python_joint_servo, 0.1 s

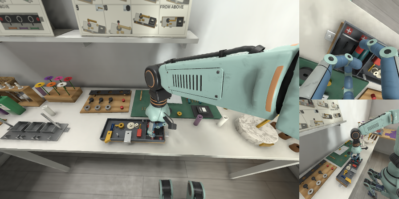R joints -32 -3 107 -4 71 -57, 328 192 56, -14 -1 -99, 0 100 -1, 41, tips 0 17 122, 29 14 148, -32 16 148. Torso joints 22. Base. Head 3 45. Camera 103 214 468, 70 3 -71, 5 -100 0
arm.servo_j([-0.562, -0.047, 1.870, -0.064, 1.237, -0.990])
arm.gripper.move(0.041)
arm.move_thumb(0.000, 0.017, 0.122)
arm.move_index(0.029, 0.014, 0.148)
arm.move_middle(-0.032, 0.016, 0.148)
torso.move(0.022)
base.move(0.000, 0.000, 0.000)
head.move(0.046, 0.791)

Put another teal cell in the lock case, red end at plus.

arm.servo_j([-0.561, -0.045, 1.871, -0.069, 1.226, -0.989])
arm.gripper.move(0.026)
arm.move_thumb(0.000, 0.016, 0.120)
arm.move_index(0.021, 0.013, 0.147)
arm.move_middle(-0.025, 0.015, 0.147)
